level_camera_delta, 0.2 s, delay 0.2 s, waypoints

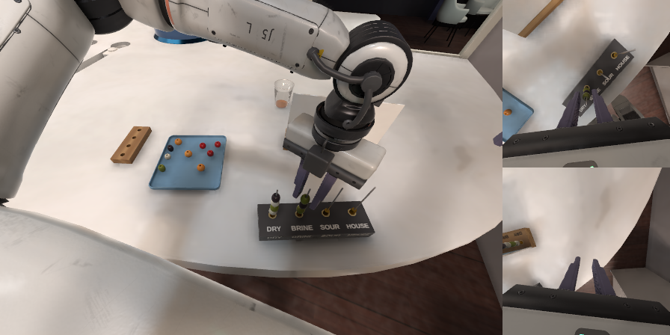R 552 266 287, 0 100 0, 83 0 -55, 30. L 115 336 198, 0 100 0, 76 0 -66, 29. Base. Head 20 51. Camera 443, 0 77 63, 100 0 0

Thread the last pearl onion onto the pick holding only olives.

R500500500 L496449502500500500500 B500500500
